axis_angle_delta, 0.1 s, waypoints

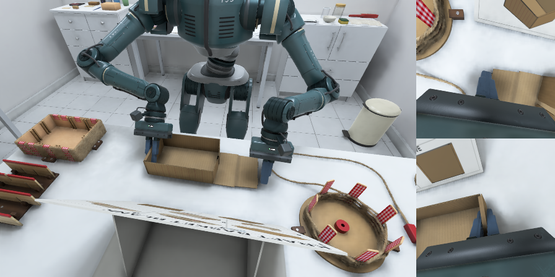R 502 -101 34, 65 5 -76, 4 -100 -3, 8. L 494 258 31, 38 0 -92, 2 -100 1, 0. Base. Camera 883 182 527, -71 -17 -68, -23 97 0

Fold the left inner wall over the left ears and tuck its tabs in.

right position: 0.0 -0.2 -0.8; rotation: -0.62 -0.69 -0.37 1.4; gripper: 0.8
left position: 0.2 -0.5 -1.1; rotation: 0.53 0.31 0.79 0.2
base: 0.1 0.0 0.0
